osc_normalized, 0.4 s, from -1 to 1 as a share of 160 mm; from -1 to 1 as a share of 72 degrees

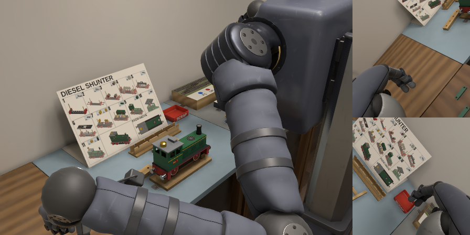R 439 -300 333, 0 0 -100, 94 34 0, 78, tips 15 0 124, 24 93 126, 7 93 126, -10 40 66, -21 39 59. L 180 541 265, 0 0 -100, -94 34 0, 60, tips 15 -9 124, 24 -84 126, 7 -84 125, -10 -40 66, -21 -39 59. Base. Camera -257 766 774, 58 -66 -48, -75 -66 0

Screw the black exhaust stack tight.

done
